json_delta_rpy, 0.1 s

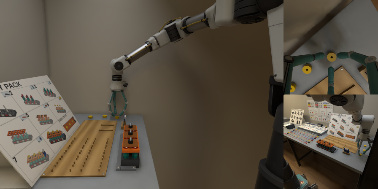R 482 -607 34, 0 0 -100, -35 94 0, 35, tips 0 -24 200, 20 12 200, -21 12 199. Base. Camera 405 304 351, -8 -98 -21, -100 7 5

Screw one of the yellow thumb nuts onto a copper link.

{"arm": {"position": {"x": -2.1, "y": 1.0, "z": -4.9}, "rotation": {"roll": -0.1, "pitch": -0.4, "yaw": 0.0}}}
